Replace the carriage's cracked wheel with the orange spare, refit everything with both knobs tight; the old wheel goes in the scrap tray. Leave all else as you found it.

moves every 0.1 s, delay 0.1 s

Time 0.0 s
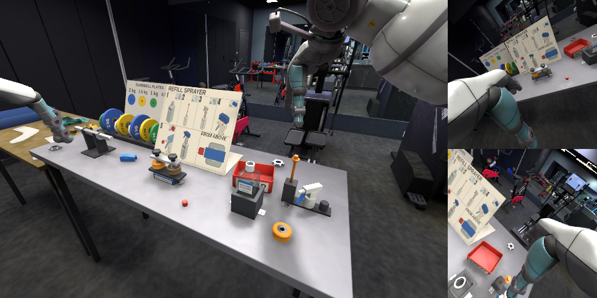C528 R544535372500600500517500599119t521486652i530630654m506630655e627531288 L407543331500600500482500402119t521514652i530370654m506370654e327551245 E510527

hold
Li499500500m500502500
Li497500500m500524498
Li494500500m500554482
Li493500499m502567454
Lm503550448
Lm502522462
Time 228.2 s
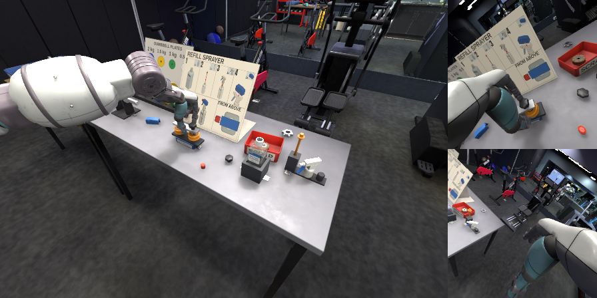C542 R631524280500600500526500597119t521486652i530630654m506630655e654515153 L466603397500600500455500410026t521473653i521407655m509446592e359552310 E515542

L505501497500495501500i500506499
L506501496500495501500i500506499
L506501495500495500500i500507499
L506501495500495500500i500508499
L506501494500495500500i500509499
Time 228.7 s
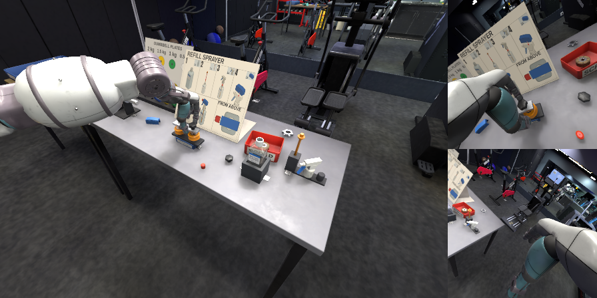C542 R631524280500600500526500597119t521486652i530630654m506630655e654515153 L468603396500600500463500407026t521473653i521407655m509446592e360552311 E515542

L505501494499494500500i500510499
L504500494499494500500i501511499
L503501494500494500500i501512498
L502501493500495500500i501512498
L501501492500494501500i501512498
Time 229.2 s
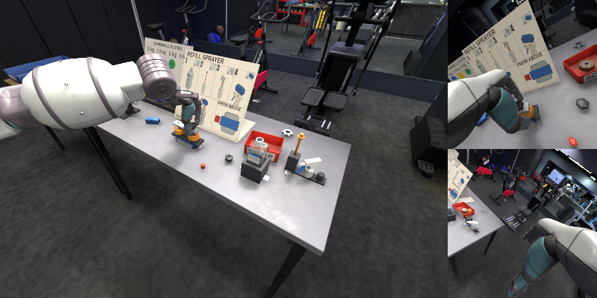C542 R631524280500600500526500597119t521486652i530630654m506630655e654515153 L471603394501600500473501404025t521473653i522409655m509446592e362553313 E515542

L500501493499493501500i501512498
L499501493499493501500
L498500494500493500500i499507499e501497501
L497500493500492500500i499505499
L496500493500492500500i499503499
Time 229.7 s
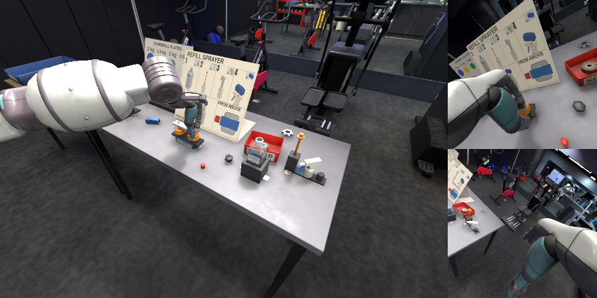C542 R631525280500600500526500597119t521486652i530630654m506630655e654515153 L473603391500600500483500401021t521473653i523417654m509446592e363553314 E515542

L496500494500492501500i498500500
L497500495500491500500i498497501
L498501495500491500500i498495501
L496501496500490501500i498495501
L495501496499490501500i497494501
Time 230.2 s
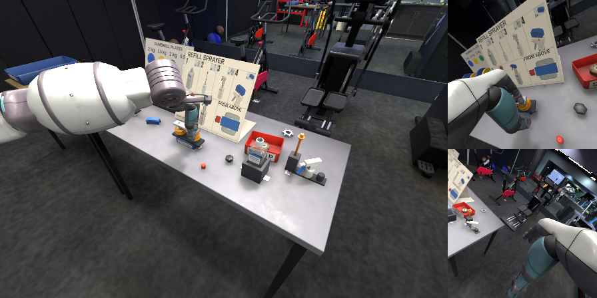C542 R631525280500600500526500597119t521486652i530630654m506630655e654515153 L471603388500600500497500400020t521473653i523418654m509446592e364554315 E515542

L494501498499490500500i497493501
L494501500500490500500i497493500
L495501501500491500500i497493500
L497501502i497492500
Li497492500
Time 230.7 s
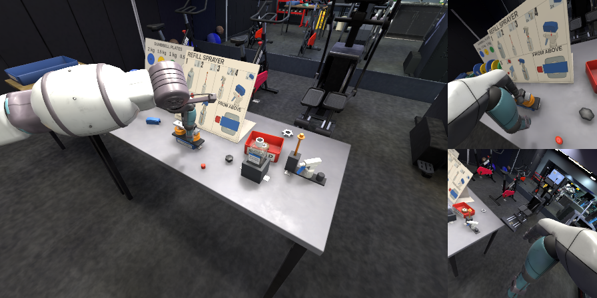C542 R631525280500600500526500597119t521486652i530630654m506630655e654515153 L469603387501600500514500401022t521473653i522415654m509446592e365555316 E515542

hold
Li497491501
L499499500i497490501
L498496497
L498492498
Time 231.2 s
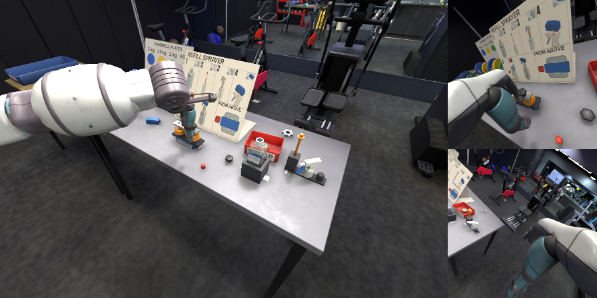C542 R631525280500600500526500597119t521486652i530630654m506630655e654515153 L468603386500600500514500401025t521473653i522409655m509446592e365554315 E515542

L500489503e501492502
L501489513
L502494525i500503500
L503499531i500503500
L502504529i501505499
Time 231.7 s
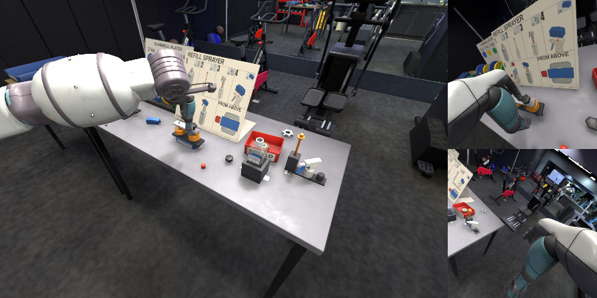C542 R631525280500600500526500597119t521486652i530630654m506630655e654515153 L469599394500600499514499401026t521473653i521407655m509446592e368553318 E515542

L501508520i501504499
L500514509i500503500
L499514501
L499508499
L500502500
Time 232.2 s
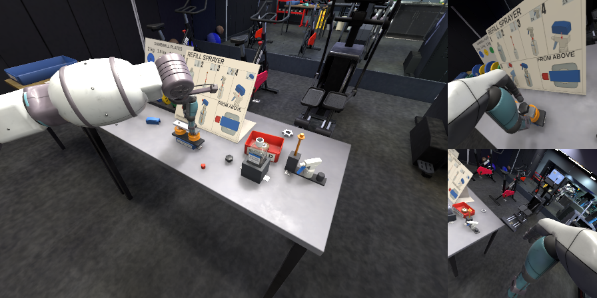C542 R631525280500600500526500597119t521486652i530630654m506630655e654515153 L469604399500600499514499401024t521473653i522411655m509446592e370555319 E515542

hold
hold
Lt500498500i501504500
Lt500496500i501506500
Li501506500
Lt500496500i501506500
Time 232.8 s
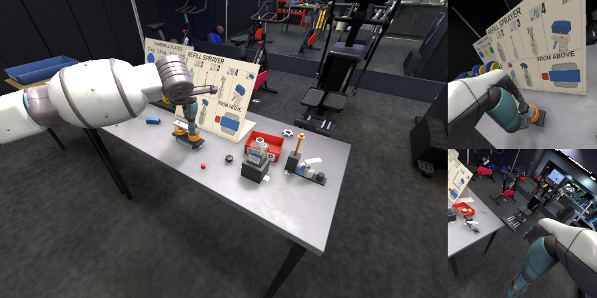C542 R631525280500600500526500597119t521486652i530630654m506630655e654515153 L469604399500600500514500401018t522470653i523417655m509446592e370555319 E515542

Lt500496500i501506500
Li500503500
Lt500496500i500500499
Lt500496500
Lt500496500
Lt500496499i500506499
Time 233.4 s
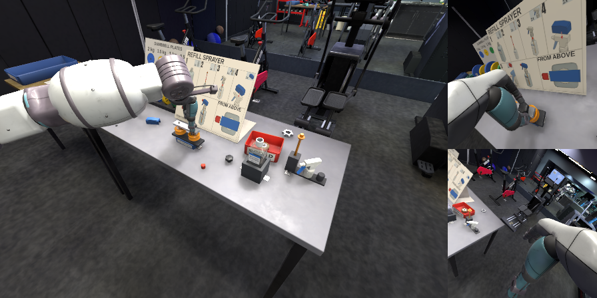C542 R631525280500600500526500597119t521486652i530630654m506630655e654515153 L469604399500600500514500401012t522464653i523418655m509446592e370555319 E515542

Lt502483495i503520495m500500497
Lt503471489i505532488m500501496
L500500500500505500500t504466487i507536485e497496498
L500500500500515500500m500500496e490494493
L500500500500524500500m500500496
L501500499500528500500m500500496
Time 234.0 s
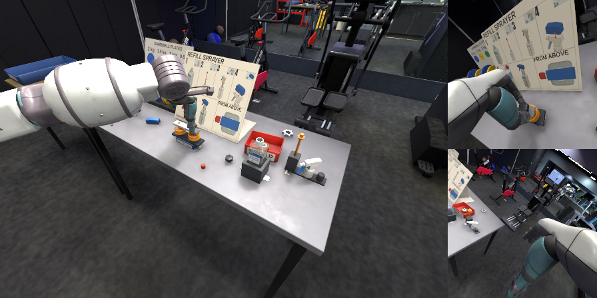C542 R631524280500600500526500597119t521486652i530630654m506630655e654515153 L469604399499600500496500400009t525462653i523421654m509446587e366553317 E515542

L501500499500528500500t500466486m500500496
L502500499500528499500t497467487m500500496
L501500500500500500500
Lt491468487i507536485m500499497
hold
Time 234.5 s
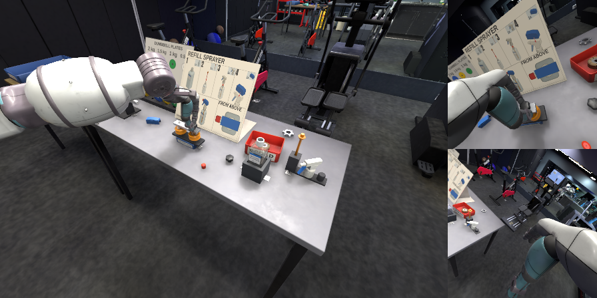C542 R631524280500600500526500597119t521486652i530630654m506630655e654515153 L468604400499600500477500403008t530461653i523421654m509446581e364553314 E515542

hold
Lt492468487m500499498
hold
L502500500500504500500
L502500500500509500500
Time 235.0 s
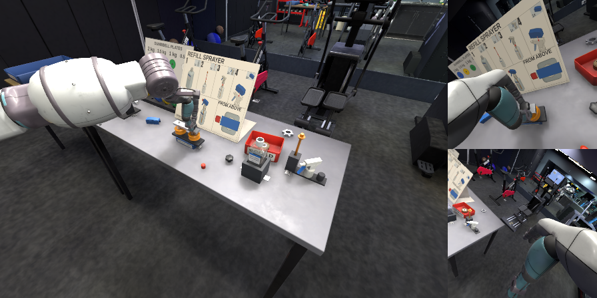C542 R631524280500600500526500597119t521486652i530630654m506630655e654515153 L468604400498600500476500403009t529461653i523420655m509444579e363553314 E515542

L502500500500512500500t491468487
L502500500500514500500
L502500499499511499500t489468487i507537484
hold
L502500499t486469487
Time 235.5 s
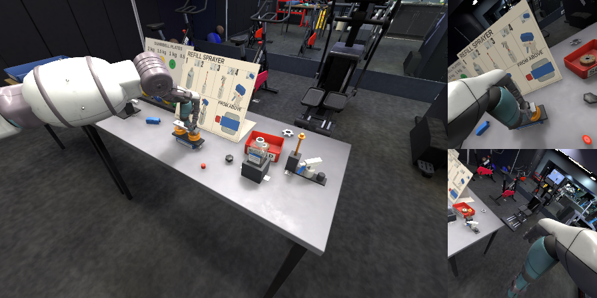C542 R631524280500600500526500597119t521486652i530630654m506630655e654515153 L468604400499600500461500408008t531461653i523420655m509444578e362553312 E515542

L502500499500502500500
hold
L500500500500500500500t485469486i507538483
hold
Lt484469486
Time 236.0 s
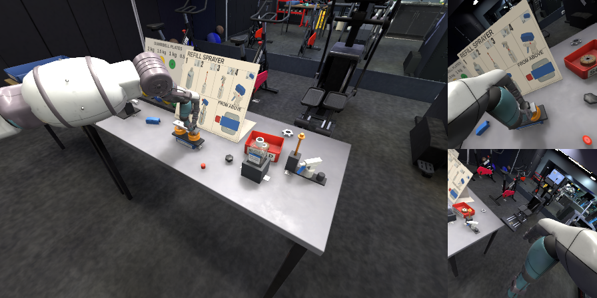C542 R631524280500600500526500597119t521486652i530630654m506630655e654515153 L468604400499600501463500407008t531461652i523421655m509444578e361553312 E515542

hold
Lt483468487
Lt490482494i504522493
Lt499498500i500502500
Lt500501500i500499500
hold
Lt498500499i500500499
Lt498501500i500500499
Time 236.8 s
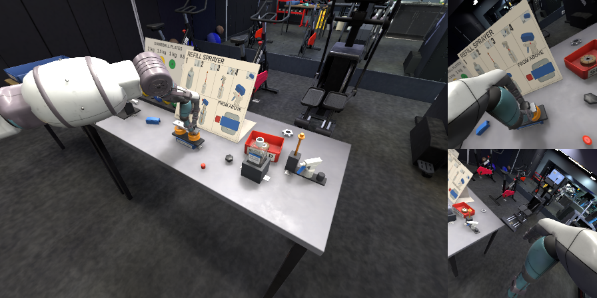C542 R631524280500600500526500597119t521486652i530630654m506630655e654515153 L468604400499600501462500407012t532463653i523418655m509444578e361553312 E515542

Lt498504500i499496500
Lt494510500i499492500m500501506
Lt491510500i499492500m500501507
Lt493506500i500497500m500500507
Lt495501500m499500508
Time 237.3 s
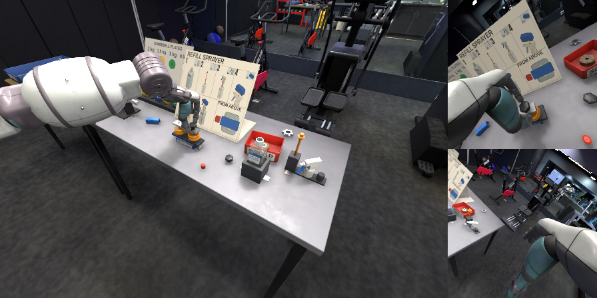C542 R631524280500600500526500597119t521486652i530630654m506630655e654515153 L468604400499600501462500408024t525473653i522410654m509445584e361553312 E515542

Lm499500507
L501495500500501500500
L501486499500502500500t499500501
L507478495500503500500m500500502
L520478487499505500500
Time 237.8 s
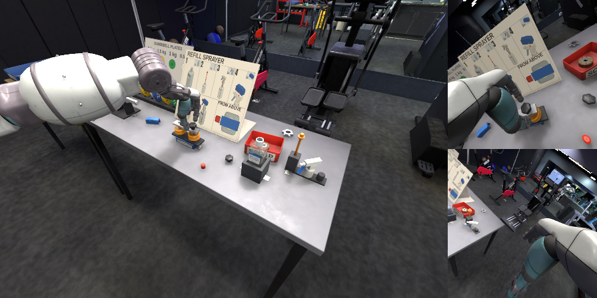C542 R631524280500600500526500597119t521486652i530630654m506630655e654515153 L469599399499600501459500409024t521473653i523411655m508446592e362552312 E515542

L533483479499507500500
L542492474500508500500e516498514
L546498472500509500500e519499516
L547500471500509500500e521502517
L545505471500509500500e521506516
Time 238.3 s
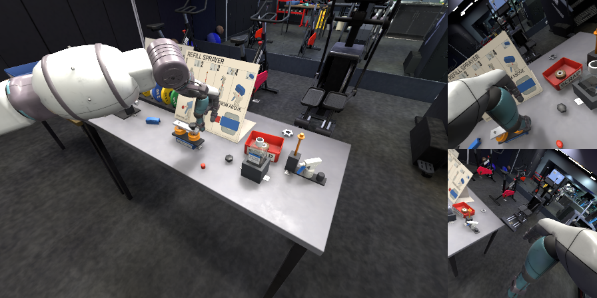C542 R631524280500600500526500597119t521486652i530630654m506630655e654515153 L489595386499600501447500415024t521473654i523411655m508446593e370552320 E515542

L543513473500510500500e522508515
L534526479499509500500
L520539488499507500500
L508543495500505499500
L502535499500503499500
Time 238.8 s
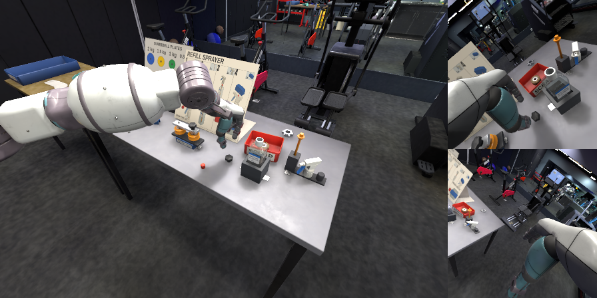C542 R631524280500600500526500597119t521486652i530630654m506630655e654515153 L504609377498600501436499424024t521473654i523411655m508446593e377559324 E515542

L500521500
L500509500
hold
hold
hold
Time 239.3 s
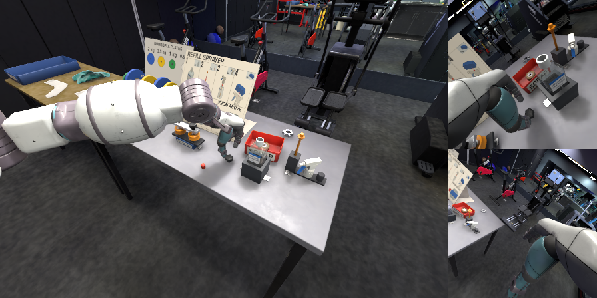C542 R631524280500600500526500597119t521486652i530630654m506630655e654515153 L504614377499600501435500424024t521473654i523411655m508446593e377562323 E515542

L499508500e500499500
L498515501
L499521501
L499522501
L500520500
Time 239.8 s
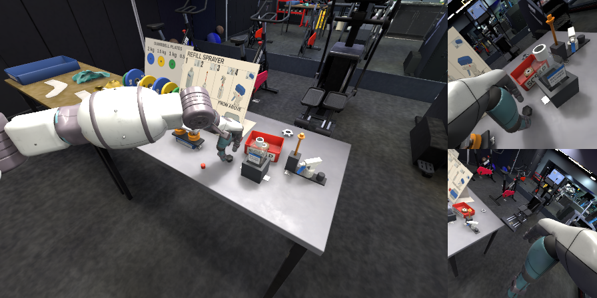C542 R631524280500600500526500597119t521486652i530630654m506630655e654515153 L504622377499600500435499424024t521473654i523411655m508446593e377564322 E515542

L500513500
L500507499
hold
L500500500
hold
Lt500497500i500501500
Lt500494500i500504500
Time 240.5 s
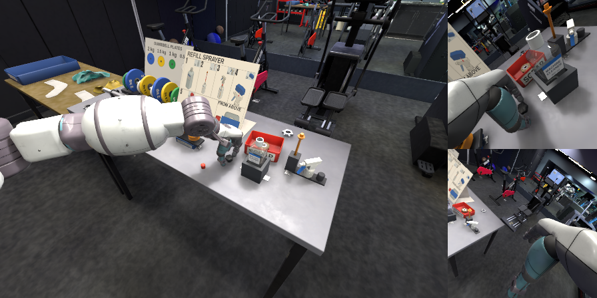C542 R631524280500600500526500597119t521486652i530630654m506630655e654515153 L504625377499600500435500424024t521473654i523411655m508446593e377566322 E515542

hold
Lt500494500i500505500
Lt500495500i500505500
Lt500495500i500505500
Lt500495500i501505500
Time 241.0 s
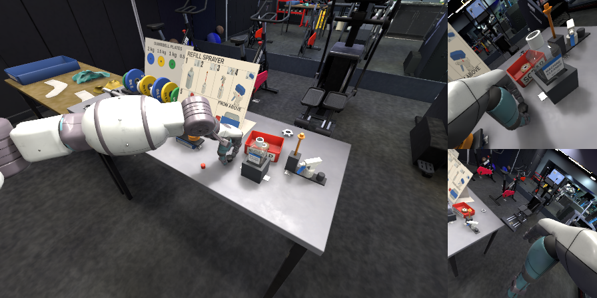C542 R631524280500600500526500597119t521486652i530630654m506630655e654515153 L504625377499600500435500424013t522465654i523417655m508446593e377566322 E515542

Lt500496499i501504499
Lt501488496i502512497m500500497
L500500500t502479493i503520494m500501496
Lt502477492i503522493
Lt502477493i503523493m500500496
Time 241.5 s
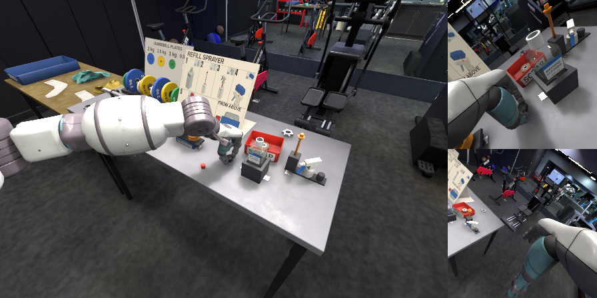C542 R631524280500600500526500597119t521486652i530630654m506630655e654515153 L504625377499600500435500424010t522462653i523419655m508446591e377566322 E515542

Lm500500496
Lm500500496
Lm500500496
L500498500
L500490500t503478493m500500496
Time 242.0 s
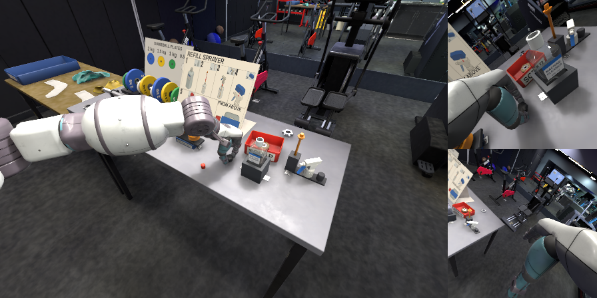C542 R631524280500600500526500597119t521486652i530630654m506630655e654515153 L504625377499600500435500424009t521462653i523419655m508446584e377566322 E515542

L500479500
L500464500m500500497e498483503
L500454500m500499497e498478504
L498447501e499476504
L493449504500499500500e497478502
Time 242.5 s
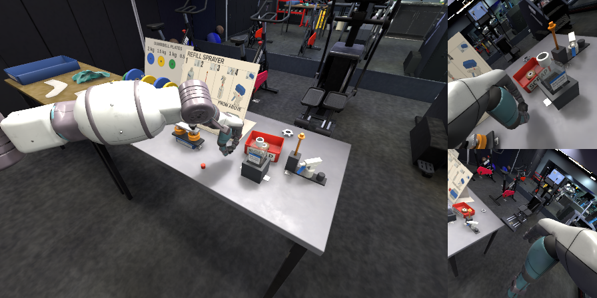C542 R631524280500600500526500597119t521486652i530630654m506630655e654515153 L504609377499600501435500424009t521462653i523419655m509445579e376558323 E515542

L480459512500494500500e489481496
L467472521499490500500e484486491
L458486527499488499500e482492487
L455495530500487499500e480495485
L454500530500487500500e481497485
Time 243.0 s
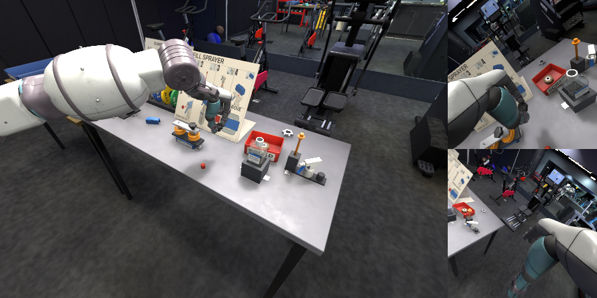C542 R631524280500600500526500597119t521486652i530630654m506630655e654515153 L489594386500600500446500416009t521462653i523419655m509445579e368551319 E515542

L454500529500486500500e483496486
L454500529500486501500
L455501529500487501500
L456500529500487500500
L459501526501488500500
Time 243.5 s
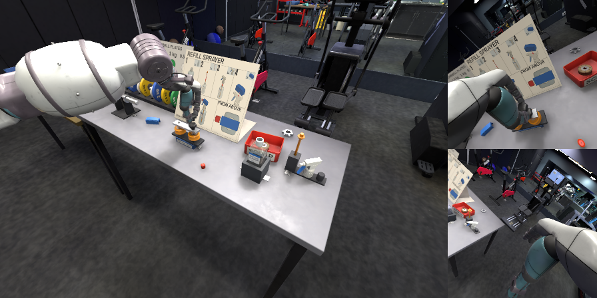C542 R631524280500600500526500597119t521486652i530630654m506630655e654515153 L466594402500600499467499405009t521462653i523419655m509445579e361550312 E515542

L469504520501491501500e492497493
L481507512500494501500
L492505505
L498502502
L500500500501500500500
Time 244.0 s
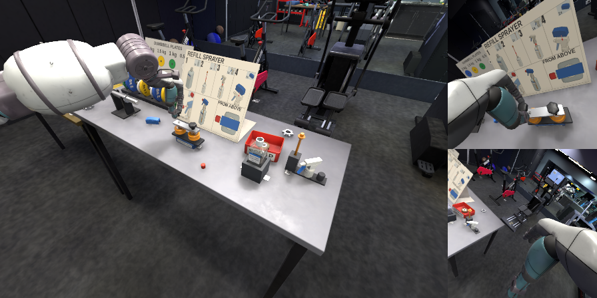C542 R631524280500600500526500597119t521486652i530630654m506630655e654515153 L454596409500600499479499402009t521462653i523419655m509445579e359550310 E515542

L500500500
hold
L500501500
L501507500
L501512500
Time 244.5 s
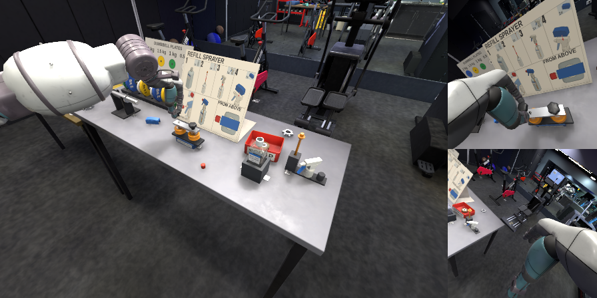C542 R631524280500600500526500597119t521486652i530630654m506630655e654515153 L454596409500600500479500402009t521462653i523419655m509445579e359550310 E515542

L500514500
L499512500
L499507500
L500502500
hold
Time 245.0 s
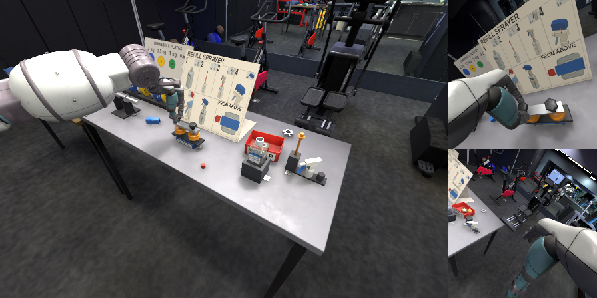C542 R631524280500600500526500597119t521486652i530630654m506630655e654515153 L454601409500600500479500402009t521462653i523419655m509445579e359552310 E515542

hold
L500502500500504500500
L500504500500511500500
L500505500500517500500
L500505500500519500500
L500505500500520500500
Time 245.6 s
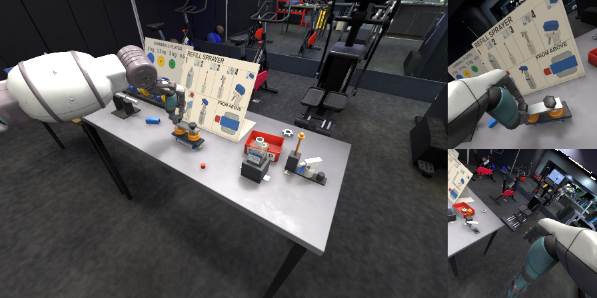C542 R631524280500600500526500597119t521486652i530630654m506630655e654515153 L454603409499600500463500407009t521462653i523419655m509445579e358552309 E515542

L500503500500520500500
L500503500499522500500
L500503500499527500500
L500503499499530500500
L500503499499532500500
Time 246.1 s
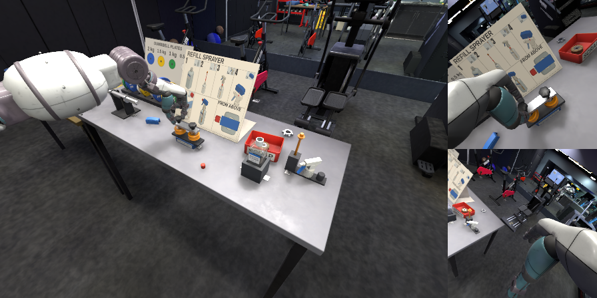C542 R631524280500600500526500597119t521486652i530630654m506630655e654515153 L454603409499600501429500430009t521462653i523419655m509445579e358553309 E515542

L501502499499525500500t505478493m500499500
L501502499499513500500
L501502499499504500500
hold
hold
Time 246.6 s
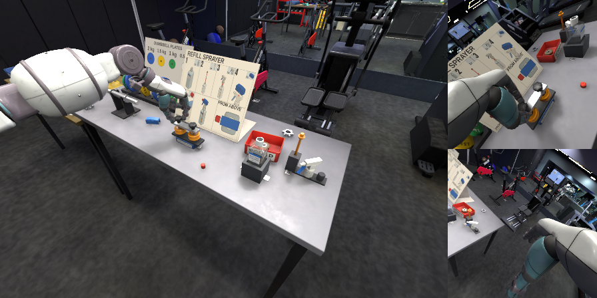C542 R631524280500600500526500597119t521486652i530630654m506630655e654515153 L454603409500600501412500453010t522462653i523419655m508444579e361555311 E515542

L501498499
L501497499
L501497498
hold
hold
L501498498500517500500
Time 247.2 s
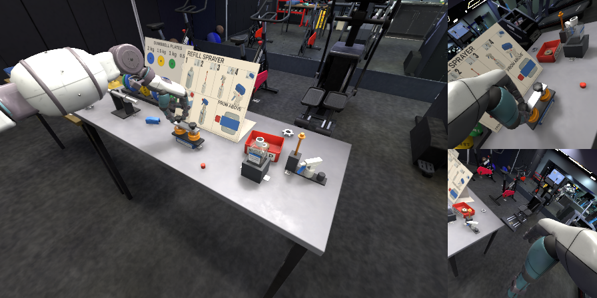C542 R631524280500600500526500597119t521486652i530630654m506630655e654515153 L454603409500600501412500453010t522462653i523419655m509444579e361555311 E515542

L501498498500534500500
L501499499499544500500
L501499498499546501500e537503530
L501498498499535501500
L501498498499517501500
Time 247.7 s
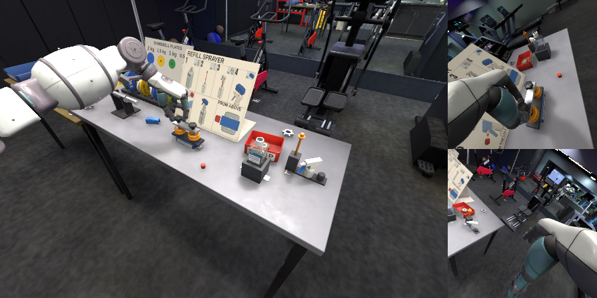C542 R631524280500600500526500597119t521486652i530630654m506630655e654515153 L454603409501600501401501513010t522462653i523419655m509444579e374558321 E515542

L501498497
hold
L500499499500500500500
hold
hold
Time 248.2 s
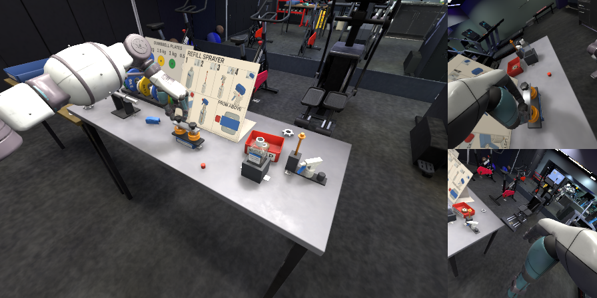C542 R631524280500600500526500597119t521486652i530630654m506630655e654515153 L454603410501600501402501521010t522462653i523419655m509444579e375558322 E515542

hold
hold
L500500500500500500500
hold
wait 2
L500500500500500500500
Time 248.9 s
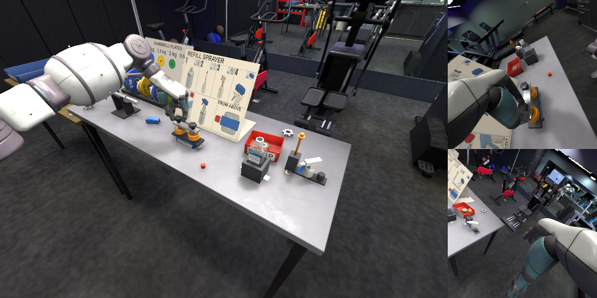C542 R631524280500600500526500597119t521486652i530630654m506630655e654515153 L454603410502600501402501522010t523462653i523419655m509444579e375558323 E515542

hold
Lt502478493i504523492
hold
Lt501484495i502516495
Lt500495499i500505499
Lt500501500i500499500
hold
Li500499500
Lt500501500
Lt500503500i499497500
Lt500509500i499493500m500501505
Lt499509500i499492500m500502509
Lt499506500i499496500m500502509
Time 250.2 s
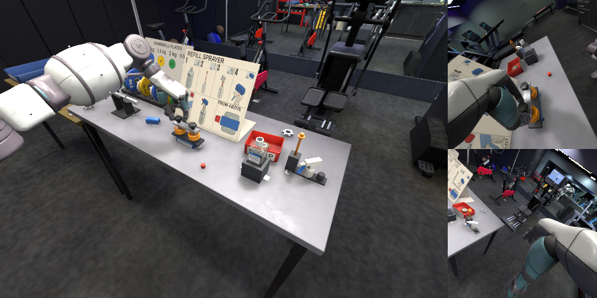C542 R631524280500600500526500597119t521486652i530630654m506630655e654515153 L454603410502600501402501521020t522469653i522413655m509445581e375558323 E515542

Lt499502500i500500499m500500508
Li500502500m500499506
L498500499500499500500m500500503
L490499493499496501500t500499500m500500502
L481498489499494502500
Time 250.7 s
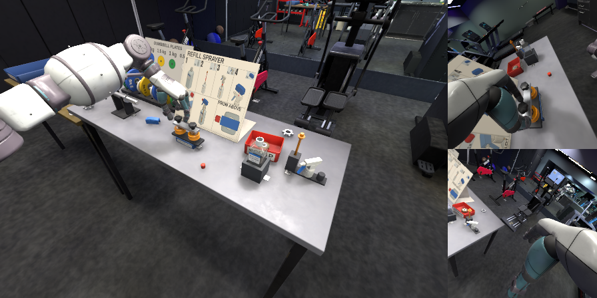C542 R631524280500600500526500597119t521486652i530630654m506630655e654515153 L453603409501600501402501520025t521473653i522411655m509446592e374558321 E515542

L479498490500494501500
L480499494500494500500
L482500502500494500500i501506499
L485500509500493500500i500507499
L491500515500493499500i499505499
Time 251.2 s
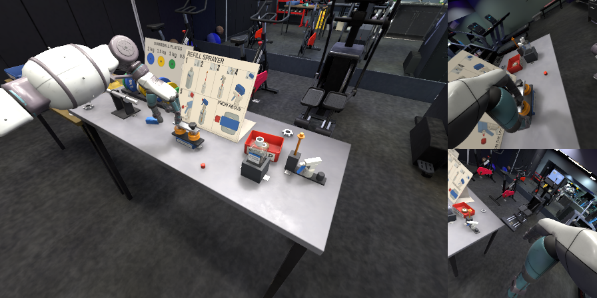C542 R631524280500600500526500597119t521486652i530630654m506630655e654515154 L444602406499600500401499510024t522472653i524411655m509446592e366557316 E515542

L497500517500493499500
L505501516500493500500i498498500
L511501512500494500500i498496500
L516501507500494500500i498493501e505497505
L519501501500494500500i498490501
